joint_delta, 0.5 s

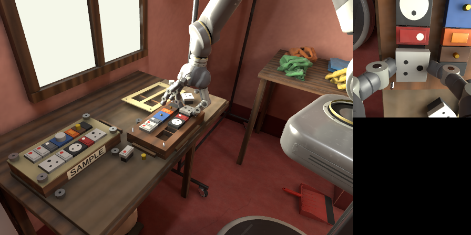R joints -17 31 -8 119 10 33 -31, 527 99 91, 4 8 -100, 96 28 6, 40, tips 0 -33 175, 30 94 176, 0 30 177, -30 95 177. Torso joints 769. Camera 4 662 566, 59 -57 -57, -66 -75 7

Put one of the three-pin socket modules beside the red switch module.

R450508469505477479552486t500519494i500500500m500472491r500500500
